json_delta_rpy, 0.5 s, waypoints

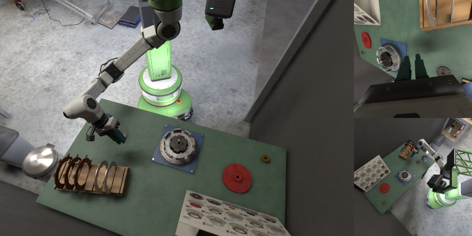R 723 -314 158, 38 38 -84, -19 -86 -47, 16. Base. Camera 1136 -158 970, -49 13 -86, 24 97 1

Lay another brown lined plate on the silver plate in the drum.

{"arm": {"position": {"x": -7.9, "y": -158.0, "z": 2.0}, "rotation": {"roll": -29.1, "pitch": -6.5, "yaw": -8.1}}}
